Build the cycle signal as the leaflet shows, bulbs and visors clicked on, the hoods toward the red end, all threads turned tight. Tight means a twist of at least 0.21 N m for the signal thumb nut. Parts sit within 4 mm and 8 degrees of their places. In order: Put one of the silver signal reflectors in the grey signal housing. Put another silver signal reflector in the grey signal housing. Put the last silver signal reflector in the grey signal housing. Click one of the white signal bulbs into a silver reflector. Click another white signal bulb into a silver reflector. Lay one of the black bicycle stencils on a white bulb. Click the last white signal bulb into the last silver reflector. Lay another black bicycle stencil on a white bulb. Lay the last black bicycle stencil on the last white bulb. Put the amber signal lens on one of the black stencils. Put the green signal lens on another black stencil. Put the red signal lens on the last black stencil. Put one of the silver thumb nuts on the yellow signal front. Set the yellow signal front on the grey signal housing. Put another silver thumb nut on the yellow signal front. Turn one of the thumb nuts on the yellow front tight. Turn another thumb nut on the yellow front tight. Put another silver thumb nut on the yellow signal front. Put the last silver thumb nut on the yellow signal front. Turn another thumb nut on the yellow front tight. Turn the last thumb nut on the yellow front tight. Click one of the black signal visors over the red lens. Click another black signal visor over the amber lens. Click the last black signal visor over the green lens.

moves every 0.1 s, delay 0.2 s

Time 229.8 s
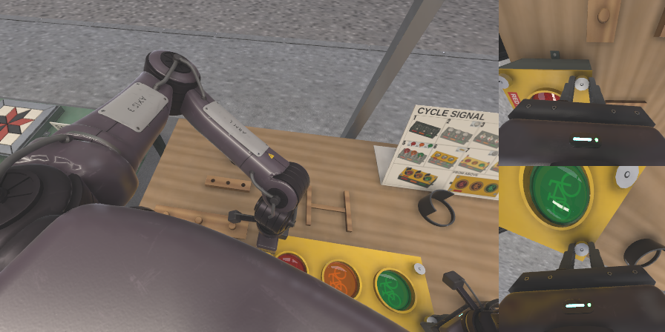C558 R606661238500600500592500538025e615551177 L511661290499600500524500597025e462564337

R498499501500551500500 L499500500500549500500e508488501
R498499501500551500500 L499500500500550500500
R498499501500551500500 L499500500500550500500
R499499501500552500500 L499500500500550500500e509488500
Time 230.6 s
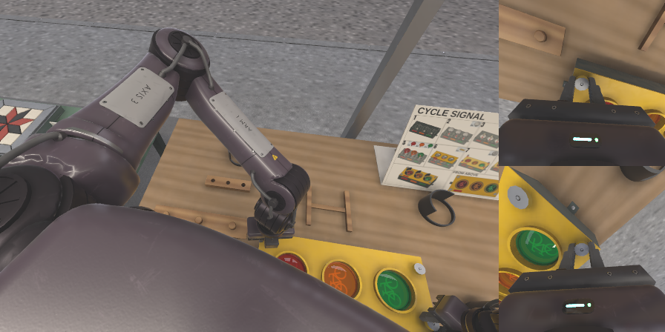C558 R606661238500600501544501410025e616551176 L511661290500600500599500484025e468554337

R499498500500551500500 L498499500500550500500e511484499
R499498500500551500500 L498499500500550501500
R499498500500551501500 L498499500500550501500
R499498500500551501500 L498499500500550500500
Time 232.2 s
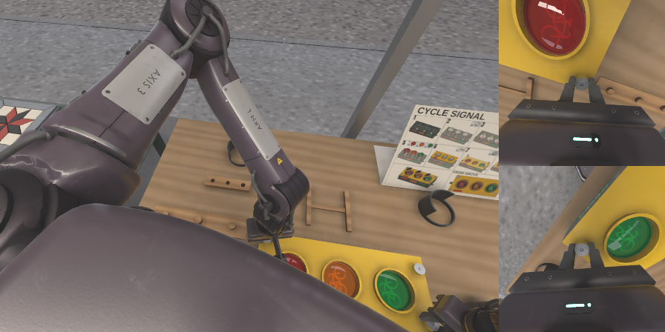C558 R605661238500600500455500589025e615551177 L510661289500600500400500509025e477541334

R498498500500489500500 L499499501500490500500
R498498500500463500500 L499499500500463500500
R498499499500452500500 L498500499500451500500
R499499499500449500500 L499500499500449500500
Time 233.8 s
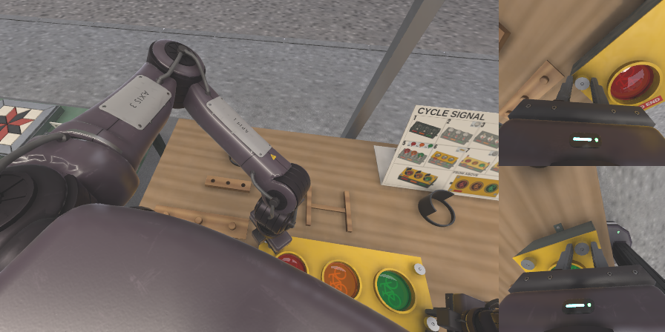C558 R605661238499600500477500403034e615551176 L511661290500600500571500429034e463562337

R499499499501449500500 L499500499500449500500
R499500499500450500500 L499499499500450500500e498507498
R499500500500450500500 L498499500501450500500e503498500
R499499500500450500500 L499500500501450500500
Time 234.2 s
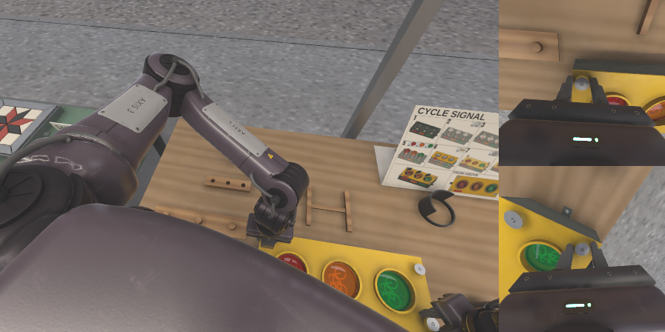C558 R606661238499600500553500415034e616551176 L511661289500600500600500499034e461566337

R499499499501450499500 L499500499500449500500e501500500
R498499499501449499500 L499499499500449499500e502495501
R498499500500449500500 L499499500500450499500
R499499500500452500486 L498500500500453500486e500498501
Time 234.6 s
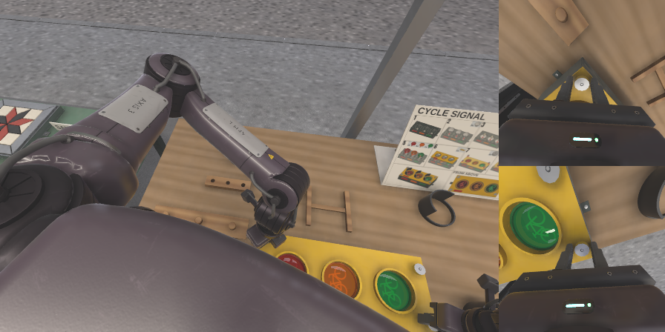C558 R606661238500600500597500476034e615550176 L511661289500600500571500570034e461565337

R499499500500466500500 L498500500500466500500e505492501
R499499499500482500500 L499499499500482500500
R499499499500493500500 L499499499500493500500
L500499500500498500500
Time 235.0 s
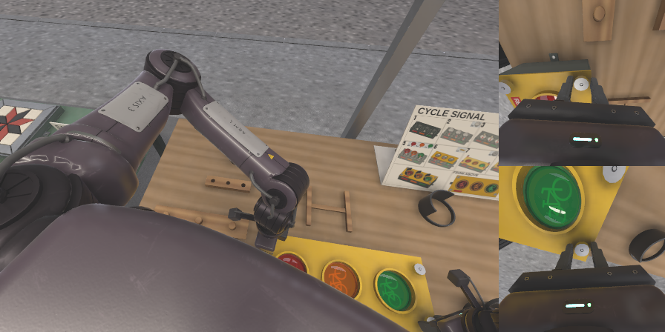C558 R606661238499600500596500528034e616551176 L510661289500600500527500596026e462564337

hold
L500499500500500500493
R499499500500500500493 L500499500500500500504
R499499500500500500504
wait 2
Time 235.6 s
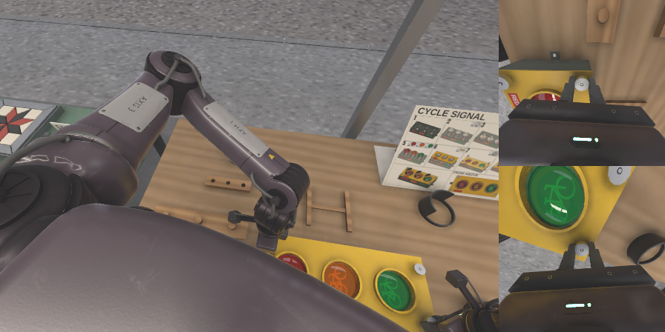C558 R606661238499600500595501530025e616551177 L511661289499600500525500597025e462564337

R499499500500521500500 L500499500500522500500
R499499500500543500500 L500499500500544500500
R498499499500549500500 L500499500500550500500e507487502
R498499499500549500500 L500499499500550500500
R498499500500550500500 L499499499500550500500
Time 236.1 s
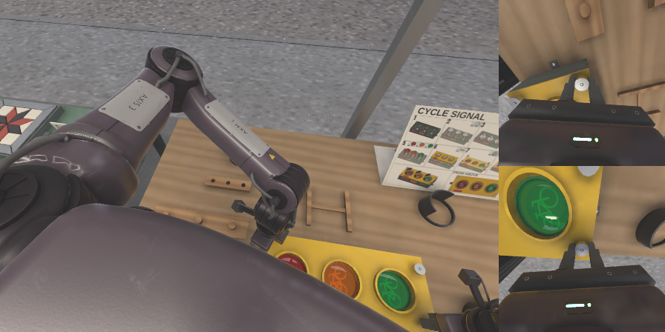C558 R606661238500600500598501479025e616551176 L511661290500600500570500572025e464561337

R498499500500550500500 L499499499500551500500e509486500
R498499500500550500500 L499499499500551500500
R498499500500550500500 L499499499500550500500
R498499500500550501500 L499499499500550501500e512486498
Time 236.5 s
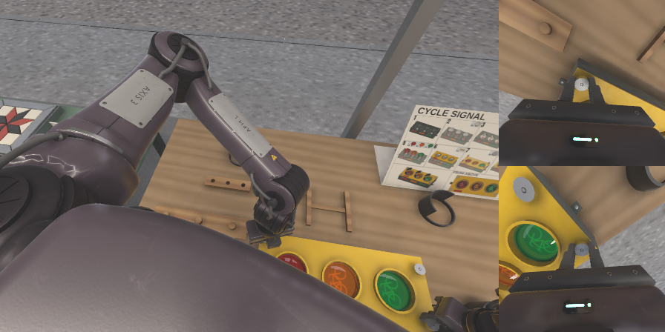C558 R606661238500600501556501417025e615550176 L511661290500600501600500502025e467555337

R498499500500550501500 L498499499500550501500
R498499500500550501500 L498499499500550501500
R498499500500550501500 L498499499500550501500e513486497
R498499500500550501500 L498499499500550501500
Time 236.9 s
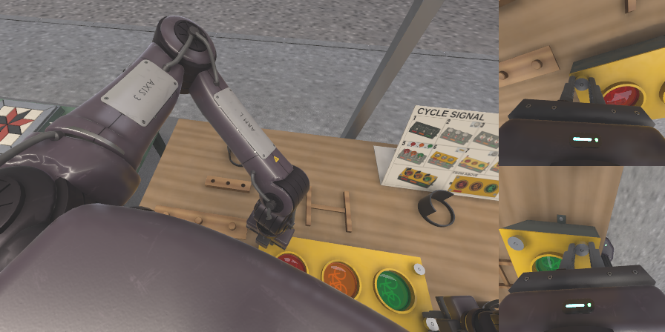C558 R606661238500600501482501402025e615550176 L511661290500600500573500432025e471550336

R498499500500550501500 L497499499500550501500
R498499501500549501500 L497499500500550501500
R498499501500549501500 L497499500500550501500e505494498
R498499501500550501500 L497499500500550501500e503499499
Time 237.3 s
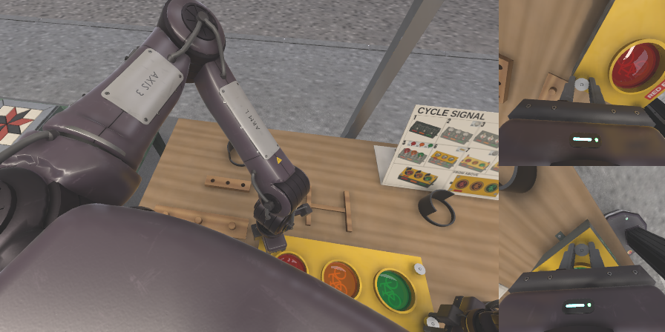C558 R605661238500600501419500442025e615550176 L511661289500600500505500400025e476544335

R498499501500550501500 L497499501500550501500e500501500
R498499501500550501500 L497499501501550501500e500499500
R498499501500550501500 L497499501501550501500e500501500
R498499501500550501500 L497499501501550501500
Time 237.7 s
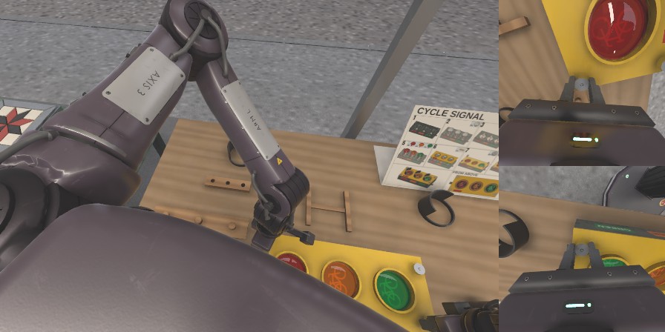C558 R605660238500600500401500514025e615550176 L511661289500600500434500425025e476543335

R499499501500550501500 L498499502501550500500e503499499
R499499501500550501500 L498499502501550500500
R499499501500548501510 L498499502501547500510
R499499501500536500509 L498499502501536500509
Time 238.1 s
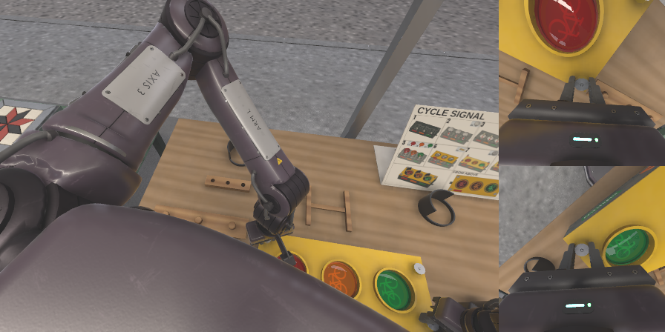C558 R605661238500600500439500579025e616551177 L511661289500600500400500492025e477543334

R499499501500519500500 L499499502501519500500
R499499500500490500500 L499499502501490500500
R499499499500463500500 L499499500500463500500
R498499498501451500500 L499499499500451500500
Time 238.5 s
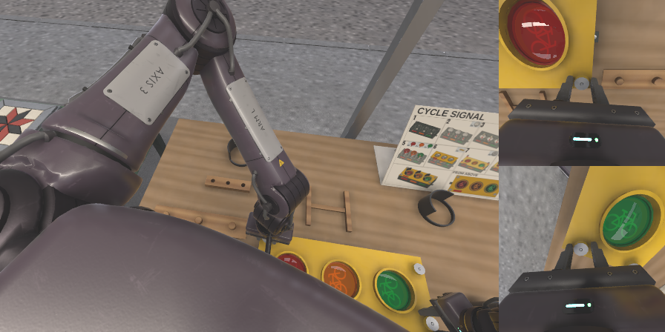C558 R605661239500600500461500592034e616551177 L510661290500600500402500517034e478541333

R498499498501449500500 L498499500501449500500
R499499499500449500500 L499500500501449500500
R500499500500450500500 L499500500500449499500
R499499500500450499500 L499500500500449499500
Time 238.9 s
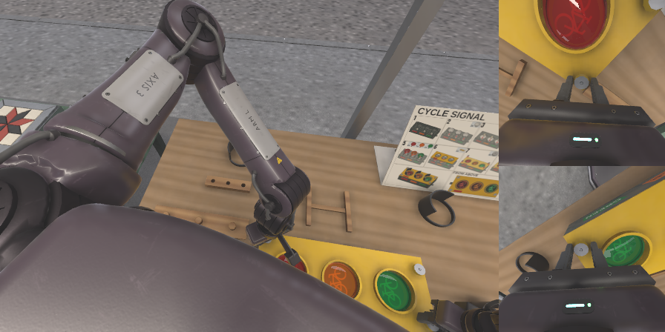C558 R605661238499600500408499539034e616550177 L511661290499600500417500444034e473547336

R499499500500449499500 L499500499500450500500
R499499500500449500500 L499500499500450500500
R499499499500450500500 L498499499500450500500
R499499499501450500500 L499499500501450500500e494510501
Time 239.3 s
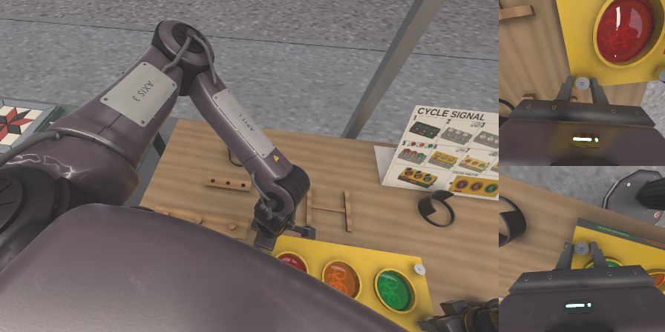C558 R606661238499600500407499463034e616551177 L511661289500600500481500402034e468554337

R499499499501449500500 L499500500501449500500
R498499499500449499500 L499500499500449500500
R498499500500450499500 L499500499500449499500
R499499500500450500500 L499500500501450499500
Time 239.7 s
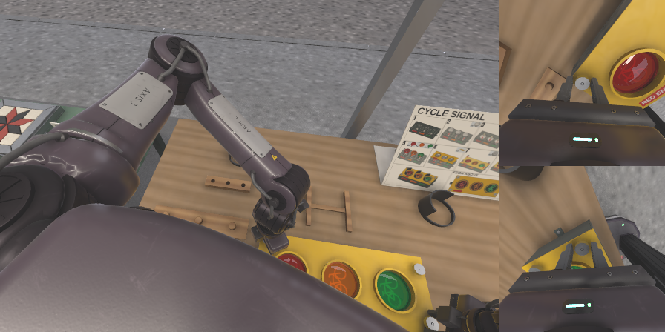C558 R605661238499600500460500408034e615550177 L511661289499600500555500417034e464560337

R499499500500449500500 L498499500500450500500e495509499
R499500499501449500500 L499499500500450500500
R499500499501450500500 L499500499500450500500e497507499
R499499499500450499500 L498500499500449500500e501500499
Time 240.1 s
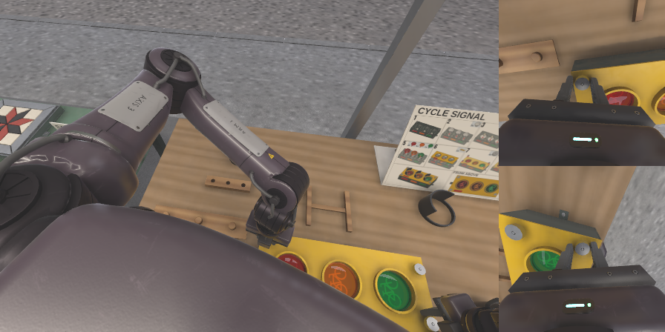C558 R606661238499600500536500407034e616550176 L511661289500600500598500479034e461564337

R499499500500449499500 L499499500500449500500
R498499500500449500500 L499499500501450500500e501499501
R498499500501450500500 L498500499501450500500e504496501
R499499500501450500500 L499500499500450500500
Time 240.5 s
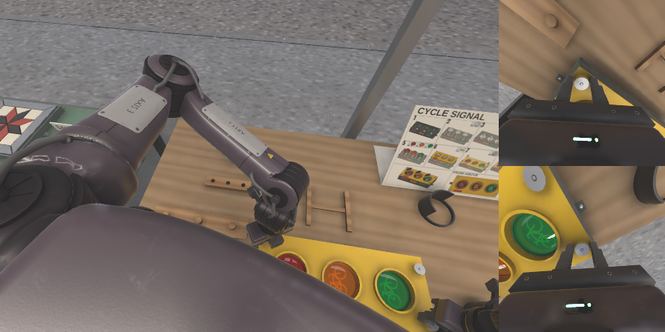C558 R606661238500600500591500460034e616551177 L511661290500600500584500554034e461565337

R499499499500450500500 L499500499500449500500e501498501
R499499500500449500500 L499500500500449499500e501496501
R499499500500449500500 L499499500500450499500
R499499499500450500500 L498499499500450500500e500500500
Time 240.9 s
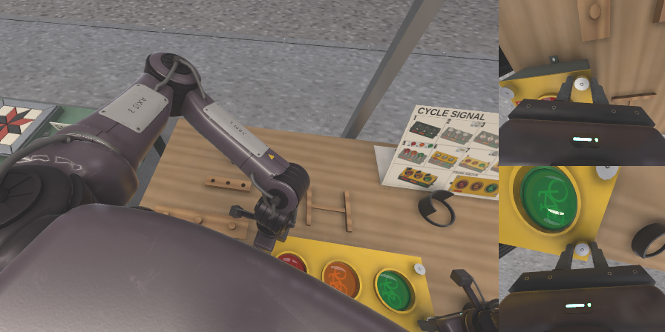C558 R606661238499600500593500536034e616550177 L511661290500600500521500598034e462565337

R498499499501452500486 L498499499500452500486e503497500
R499500499501466500500 L499500500500466500500
R499500499500482499500 L499500500500482500500
R499499500500493499500 L499499500500492500500
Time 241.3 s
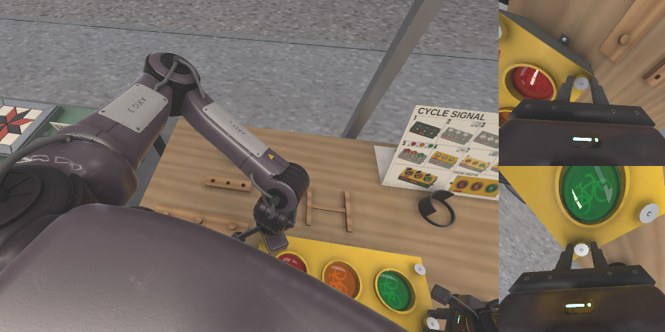C558 R606661238499600501551500586034e615550176 L510661289500600500456500590034e461565337

R498499500500498500500
hold
hold
R499499500500501500493 L498500500500501500493
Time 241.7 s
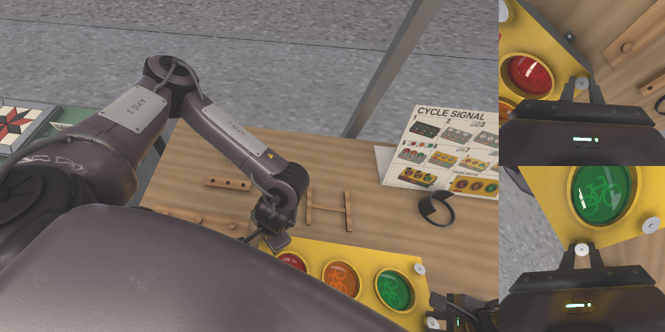C558 R605661238500600500545500589025e615550177 L511661289500600500450500587025e461566337

R499499500500500500504 L498500500500501500504
R499499500500500500500
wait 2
R499499500500522500500 L498500500500522500500
R499499500500545500500 L498500500500544500500
R499499500500552500500 L498500500500550500500e508488501
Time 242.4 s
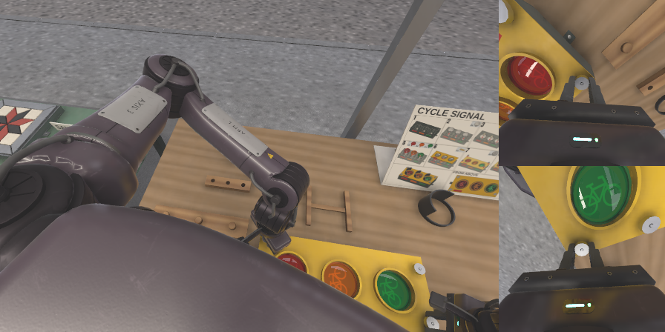C558 R606661238500600500558500582025e616550177 L511661289500600500463500593025e461565337

R499499500500552501500 L498500500500551500500
R499499500500552501500 L498500500500552500500
R499499500500552500500 L498500500500551500500e508487501
R498499500499552500500 L498500500500551500500
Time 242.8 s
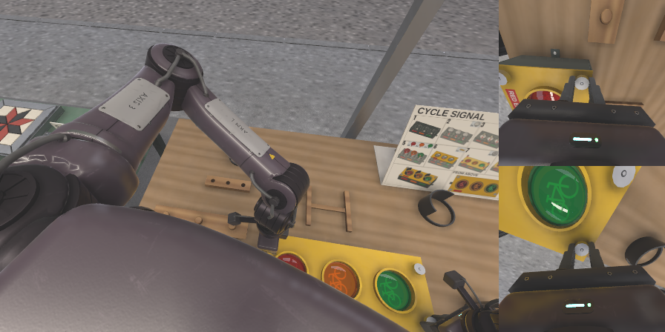C558 R606661238500600501599500515025e615550177 L511661289500600500539500592025e464561337

R498499500499553501500 L498500500500551500500
R498499500500553501500 L498500500500551500500e510486499
R498499500500552500500 L498500500500551500500
R498499500500552500500 L498500500500551500500
